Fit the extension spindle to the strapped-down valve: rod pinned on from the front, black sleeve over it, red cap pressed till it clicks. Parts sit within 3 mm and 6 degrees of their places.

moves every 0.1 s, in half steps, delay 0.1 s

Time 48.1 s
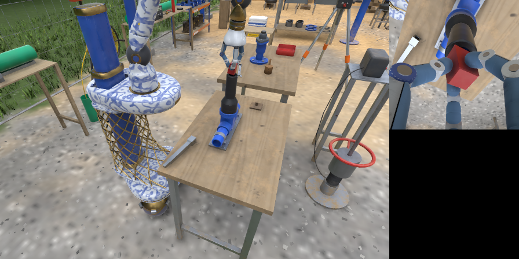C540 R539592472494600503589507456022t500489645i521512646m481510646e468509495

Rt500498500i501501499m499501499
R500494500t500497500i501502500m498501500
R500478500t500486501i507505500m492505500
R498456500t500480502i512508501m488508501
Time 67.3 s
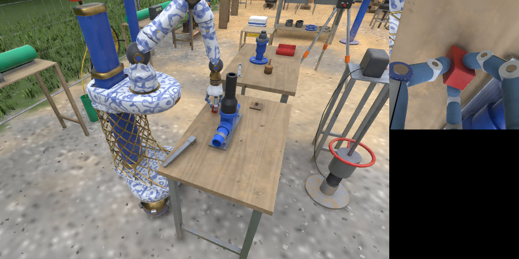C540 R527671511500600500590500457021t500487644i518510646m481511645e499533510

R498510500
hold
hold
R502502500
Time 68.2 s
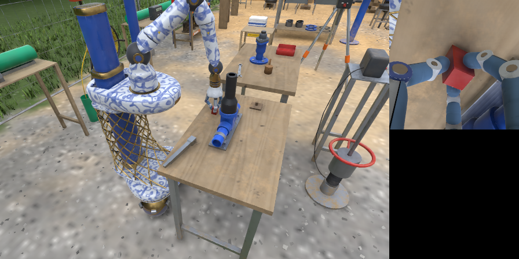C540 R527672511500600500590500457024t500485645i520510646m479511646e500534510

R500496500t500499499i501501500m499501500
R500492500t500498499i501502500m499502500
R500478500t500488500i507505500m493506500
R500456500t500482501i512507500m488508500
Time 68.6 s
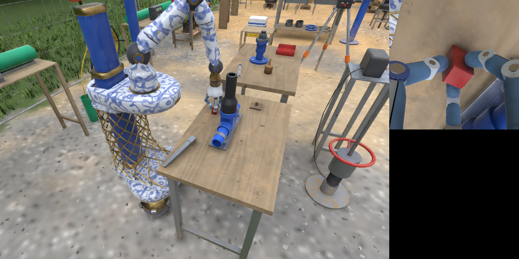C540 R527671511500600500590500457029t500483645i521512646m478512646e498532510

R498430498t500479502i515509501m485509501
R498408498t500485501i510506500m490506500
R498396498m496503500
R494394496i502501500
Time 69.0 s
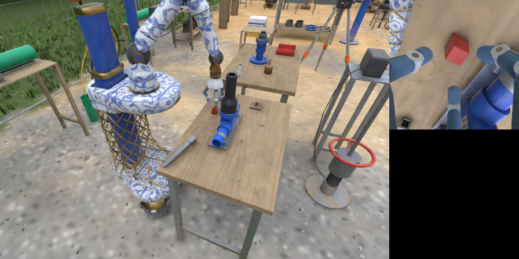C540 R526657511500600500590500457063t500461646i535520647m464520647e489523509

R492394494
R492394492
R495394488
R495396484
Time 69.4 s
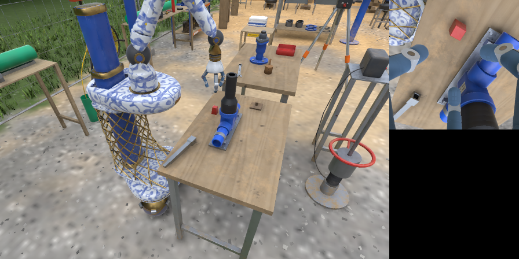C540 R525631509500600500590500457068t500458646i536521647m464521646e467509505

R495398478
R500398470
R506404458
R513412445
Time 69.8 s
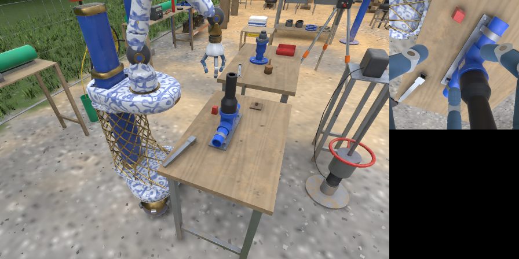C540 R524608503500600500590500457068t500458646i537521647m464521646e453504501

R524426433
R537446420
R547470413
R554492409
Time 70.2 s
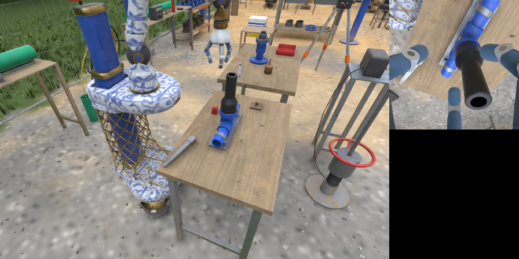C540 R530594488500600501590500457068t500458646i537521647m464521646e457505498

R549508421
R538516440
R522514463
R509506485
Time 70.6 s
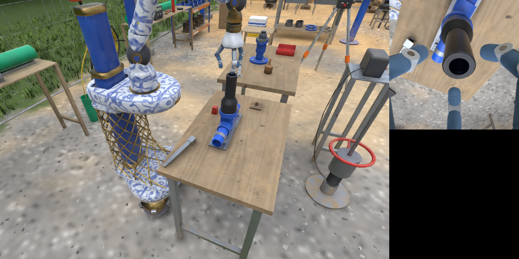C540 R539595473499600501590501456068t500458646i537521647m464521646e466508496

hold
R500500500
hold
R498510500t500505500i496498500m504497500
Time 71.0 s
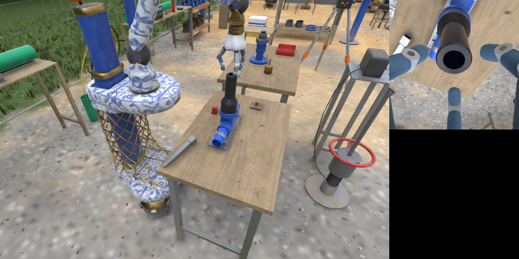C540 R541596471500600500590500456068t500458646i537521647m464521646e468509496

R496526500
R496542500i496498500m504497500
R496554500t500504500i496498500m504497500
R498552498t500504500i496498500m504498500
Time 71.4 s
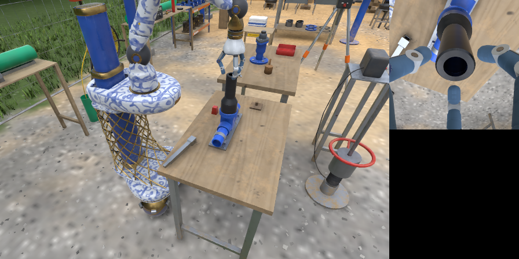C540 R540603471500600500590501456059t500463646i533519647m468519647e470510496

R500538498t500504500i496498500m504498500
R500522500t500504500i496498500m504498500
Rt500504500i496497500m504498500
Rt500504500i500500499m504498500
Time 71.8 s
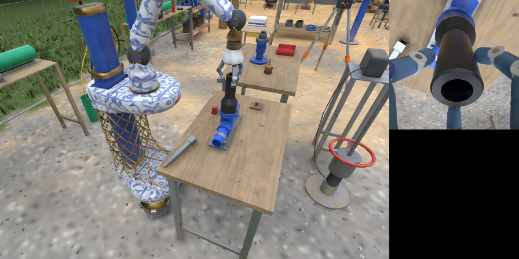C540 R540610471500600500590501456049t500468646i529517647m472516646e472511495

Rt500504500i501501500m504498500
Rt500499500i498499500m501499500
Rt500509497i484491495m513492495
Rt500520491i471483486m525485486
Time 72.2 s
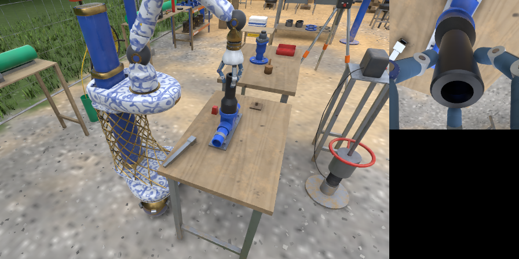C540 R540610471500600500590500456046t500470646i529517647m474515647e472511495

Rt500528487i465480479m533481479
Rt500527487
Ri467481480
hold
R500484500
R500458500
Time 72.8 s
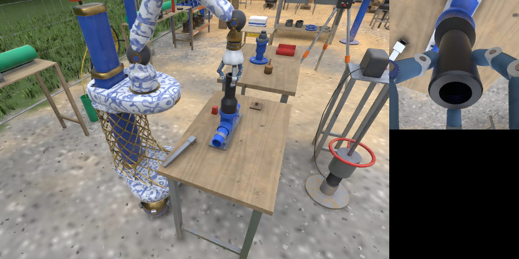C540 R540610471500600500590500456042t500472646i526515646m475514646e472511495

R500438502
R502428502
R518430505
R541442512e523510509
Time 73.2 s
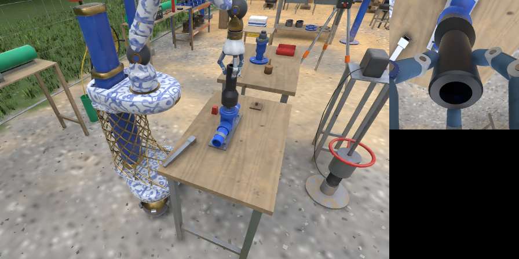C540 R540598471500600500590500457042t500472646i526515646m475514646e468509496

R565470520
R583500525
R583532525
R575560523
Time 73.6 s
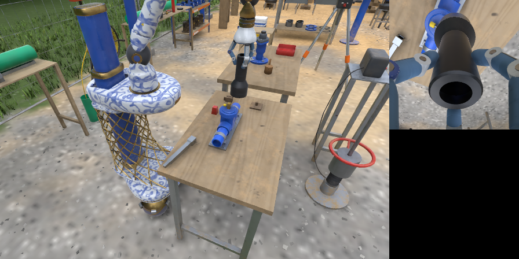C540 R553591475499600500590501456042t500472646i526515646m475514646e478514497

R565578520
R553588517
R543594515
R537598510
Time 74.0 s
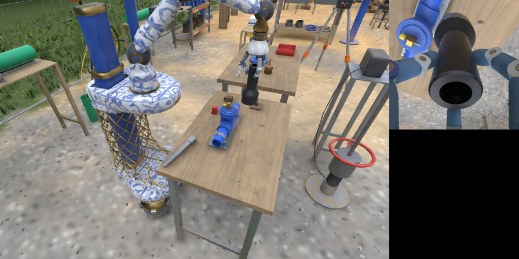C540 R569609480499600500590501456042t500472646i526515646m475514646e495527498

R533598510
R530600508
R524590505
R516570503
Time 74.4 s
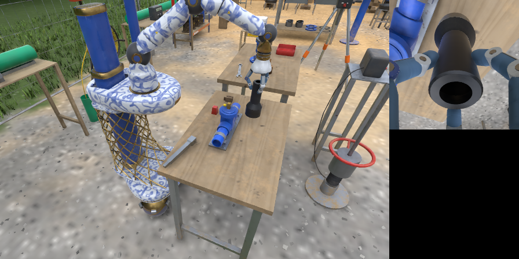C540 R576628482499600500590501456042t500472646i526515646m475514646e503536498

R508542502
R502518502
hold
hold
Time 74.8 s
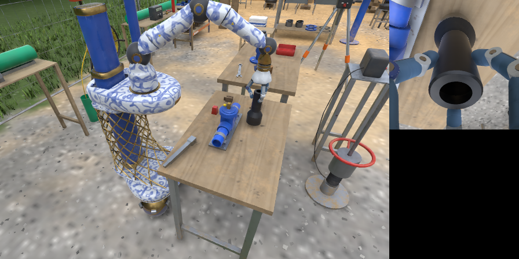C540 R578639483499600500590501456042t500472646i526515646m475514646e507542498

hold
Ri467480480m533483480
hold
R500506498
R500514498
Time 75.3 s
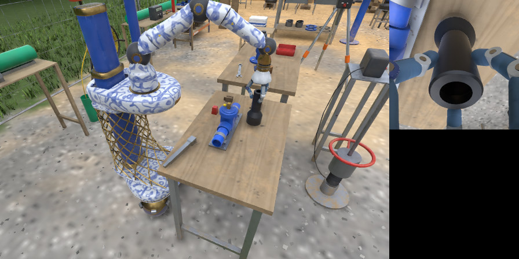C540 R578639483500600500590500456041t500472645i527515646m476515646e507542498

R500516500
R500514500
R498510500
hold
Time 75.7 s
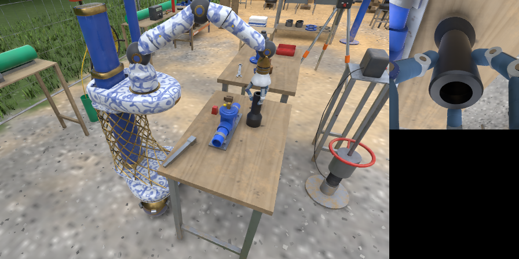C540 R578642483500600500590500456041t500472645i527515646m476515646e508544498

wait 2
R500500500t500519492i474484487m525485487
R500498500t500507498i490494497m509495497
Rt500499500i500500501m500501500
R500496500t500499500i501501500m499501500
R500494500t500499500i501501500m499501500
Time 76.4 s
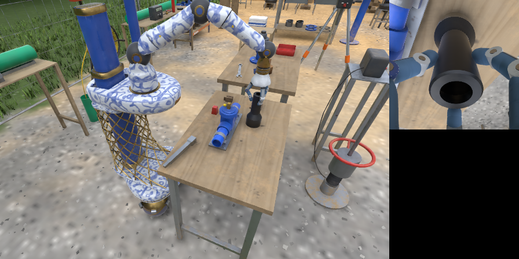C540 R578642483500600500590500456045t500471646i528516647m474516646e508543498

R500488500t500498499i501501499m499501499
R500468500i502501499m498501499
R500450500t500498500m499501500
R494438500500498500500i501500500m499501500
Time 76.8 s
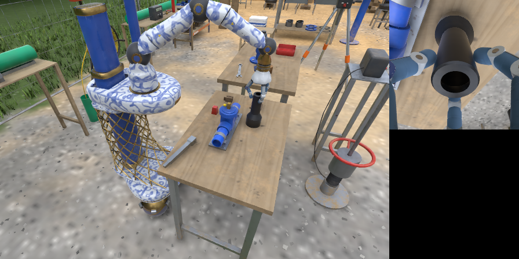C540 R578636483500600500590500456050t500468645i530517646m472517646e506540498

R490438499t500498501m498501501
R492462498500498500500t500498501
R498488498
R500498500m499500500
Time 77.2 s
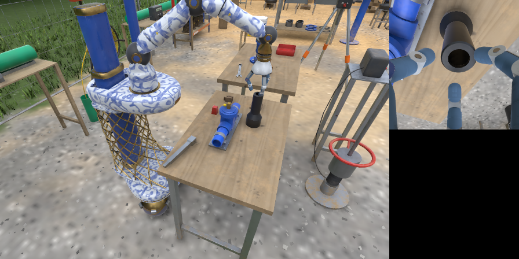C540 R577627483500600500591500458053t500466646i530517646m471518647e503536498

Rt500499500i500501500
hold
hold
R468478494498498498500t500506500i496497500m504497500
R435458488498496496500t500511500i491495500m509494500
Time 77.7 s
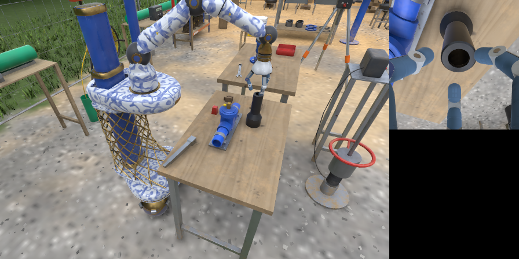C540 R574626482501600499591499458052t500466646i530517646m471517646e500533498

R415466485498494496500t500511500i490494500m509494500e434430506
R409490481498494498500t500506498i492495497m509495497
R407512482498494500500t500501500i499500500m501499500
R407524482498496500500t500502499i498499499m503498499
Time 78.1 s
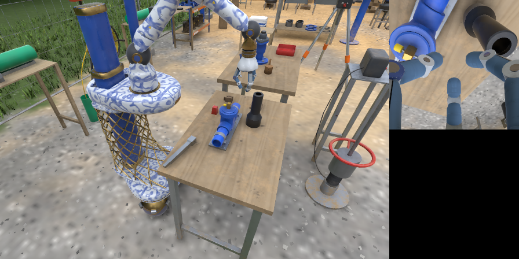C540 R557622479504600499592496462030t500477646i520511645m480511645e489521499

R413534483498496498500t500511496i487492495m513492494
R417538483498494498500t500500501i500500501m500500501
R433532488t500501500i498499500m503499500
R454524491500496500500t500494503i506504504m493504504
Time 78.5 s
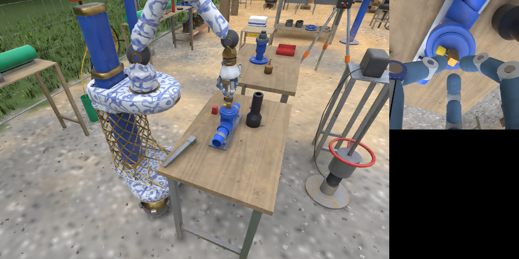C540 R537630475506600498594493466022t500480645i517510645m484509645e477513497

R476512497500498500500i503502502
hold
R500500500
hold
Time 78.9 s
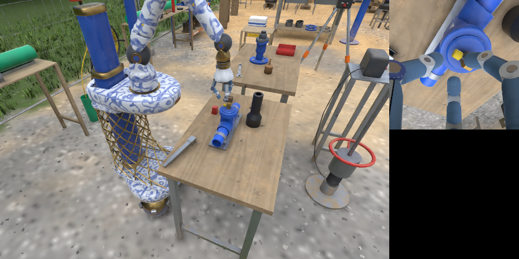C540 R534632475506600498594493467029t500477647i519511647m480511647e476513496

R500502498t500503500i498498500m503499500
R500514498500502498500t500505500i496497500m505497500
R500526500t500505500i496497500
R500536500498502498500t500505500i495498500m505497500
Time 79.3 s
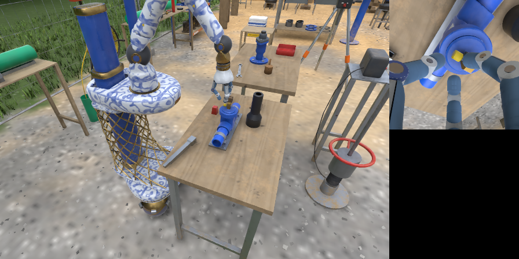C540 R534635475507600498594493466021t500481647i516509647m484509647e478514496

R500540500t500505500i495498500m505497500
R500532500t500505500i495498500m505497500
R500522500t500505500i495497500m505497500
Rt500505500i499500500m501500500
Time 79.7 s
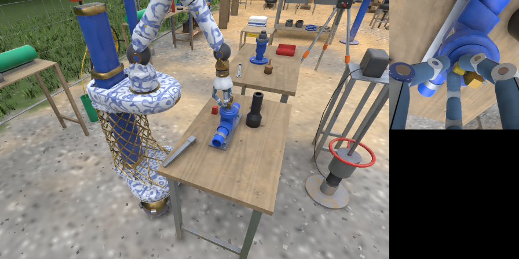C540 R534642475508600497593492465012t500487647i513507648m487506648e482516495

R500504500t500505500i499500499m502500499
Rt500505500
Rt500505500
Rt500502499i495498498m506498498
